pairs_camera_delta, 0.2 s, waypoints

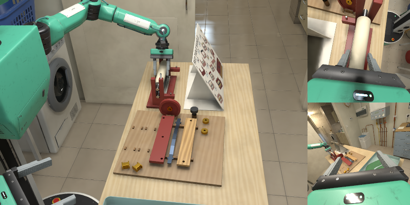R -207 169 699, 79 -27 55, 60 54 -60, 110. L 39 -149 1655, -3 99 12, -99 -5 16, 54. Base. Camera 984, -7 -80 -60

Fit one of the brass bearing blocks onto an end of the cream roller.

R: position x=+0 y=+0 z=+0 rotation rx=+0.0 ry=+0.0 rz=+0.0 | L: position x=-15 y=-34 z=-49 rotation rx=+0.0 ry=+0.0 rz=-0.1 | base forward=+0 left=-1 turn_left=+0.0
